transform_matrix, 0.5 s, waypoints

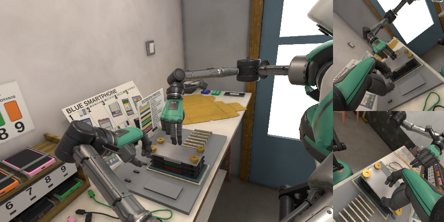R 487 10 129, 1 1 -100, -29 96 1, 36, tips 15 21 124, 24 72 126, 6 72 126, -10 40 66, -22 40 59. L 505 201 166, 0 -35 -94, 1 94 -35, 17, tips 15 -31 125, 23 -63 125, 6 -63 125, -10 -41 66, -21 -39 59. Base. Camera 198 558 494, 47 -79 -38, -87 -48 -9
right matrix: -0.958 -0.287 0.008 0.487 -0.286 0.958 0.014 0.010 -0.012 0.011 -1.000 0.129; gripper: 0.036; thumb: 0.015 0.021 0.124; index: 0.024 0.072 0.126; middle: 0.006 0.072 0.126; ring: -0.010 0.040 0.066; little: -0.022 0.040 0.059
left matrix: -1.000 0.012 0.003 0.505 0.010 0.937 -0.348 0.201 -0.007 -0.348 -0.937 0.166; gripper: 0.017; thumb: 0.015 -0.031 0.125; index: 0.023 -0.063 0.125; middle: 0.006 -0.063 0.125; ring: -0.010 -0.041 0.066; little: -0.021 -0.039 0.059
base: 0.000 0.000 0.000

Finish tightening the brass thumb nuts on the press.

right matrix: -0.725 -0.689 0.005 0.410 -0.689 0.725 0.013 0.011 -0.013 0.006 -1.000 0.128; middle: 0.007 0.072 0.126; ring: -0.010 0.040 0.065
left matrix: -1.000 0.012 0.004 0.505 0.010 0.937 -0.348 0.201 -0.008 -0.348 -0.938 0.166; middle: 0.006 -0.062 0.125; ring: -0.010 -0.040 0.065; little: -0.022 -0.040 0.059
